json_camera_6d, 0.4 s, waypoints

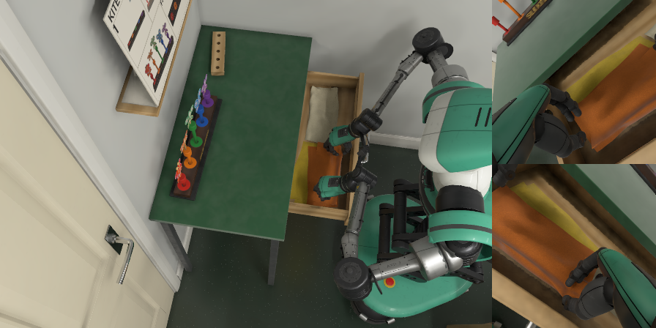R 348 -44 1811, 17 47 87, -98 0 20, 21, tips 15 28 125, 21 55 125, 4 72 125, -10 41 66, -21 39 60. L 290 99 1686, 12 45 88, 96 18 -22, 24, tips 15 -27 124, 24 -66 125, 6 -66 125, -10 -40 66, -21 -39 60. Base. Camera 2293, -2 -45 -89
{"right": {"position": [0.348, -0.044, 1.811], "rotation": [-0.094, 0.882, -0.461, -0.981, -0.002, 0.196], "gripper": 0.021, "thumb": [0.015, 0.028, 0.125], "index": [0.021, 0.055, 0.125], "middle": [0.004, 0.072, 0.125], "ring": [-0.010, 0.041, 0.066], "little": [-0.021, 0.039, 0.060]}, "left": {"position": [0.290, 0.099, 1.686], "rotation": [0.257, -0.873, 0.414, 0.959, 0.177, -0.224], "gripper": 0.024, "thumb": [0.015, -0.027, 0.124], "index": [0.024, -0.066, 0.125], "middle": [0.006, -0.066, 0.125], "ring": [-0.010, -0.040, 0.066], "little": [-0.021, -0.039, 0.060]}, "base": [0.000, 0.000, 0.000]}

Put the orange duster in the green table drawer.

{"right": {"position": [0.347, -0.047, 1.806], "rotation": [-0.094, 0.885, -0.456, -0.981, -0.004, 0.194], "gripper": 0.020, "thumb": [0.015, 0.028, 0.125], "index": [0.020, 0.052, 0.124], "middle": [0.004, 0.072, 0.125], "ring": [-0.010, 0.041, 0.066], "little": [-0.022, 0.039, 0.059]}, "left": {"position": [0.289, 0.096, 1.677], "rotation": [0.258, -0.874, 0.412, 0.960, 0.183, -0.212], "gripper": 0.024, "thumb": [0.015, -0.027, 0.124], "index": [0.024, -0.066, 0.125], "middle": [0.006, -0.067, 0.126], "ring": [-0.010, -0.040, 0.066], "little": [-0.021, -0.039, 0.060]}, "base": [0.000, 0.000, 0.000]}
